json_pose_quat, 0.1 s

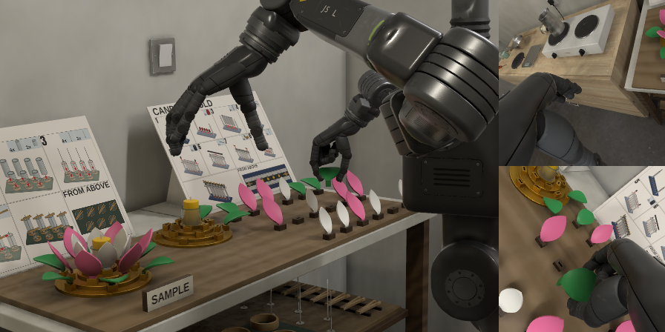R 369 -298 121, 0 1 -100, 98 20 0, 15, tips 15 27 124, 16 68 125, 7 44 65, -10 42 58, -22 41 52. L 242 423 317, 0 0 -100, -87 -50 0, 96, tips 15 12 123, 21 -106 124, 4 -106 125, -13 -107 122, -28 -104 102. Base. Camera -321 1409 504, 46 -87 -19, -89 -46 -3
{"right": {"position": [0.369, -0.298, 0.121], "rotation": [0.004, -0.632, -0.775, -0.001], "gripper": 0.015, "thumb": [0.015, 0.027, 0.124], "index": [0.016, 0.068, 0.125], "middle": [0.007, 0.044, 0.065], "ring": [-0.010, 0.042, 0.058], "little": [-0.022, 0.041, 0.052]}, "left": {"position": [0.242, 0.423, 0.317], "rotation": [0.001, -0.865, 0.501, 0.000], "gripper": 0.096, "thumb": [0.015, 0.012, 0.123], "index": [0.021, -0.106, 0.124], "middle": [0.004, -0.106, 0.125], "ring": [-0.013, -0.107, 0.122], "little": [-0.028, -0.104, 0.102]}, "base": [0.000, 0.000, 0.000]}

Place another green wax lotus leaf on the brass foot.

{"right": {"position": [0.390, -0.261, 0.122], "rotation": [0.000, -0.746, -0.666, -0.004], "gripper": 0.000, "thumb": [0.015, 0.031, 0.123], "index": [0.015, 0.064, 0.124], "ring": [-0.010, 0.041, 0.058], "little": [-0.021, 0.041, 0.052]}}
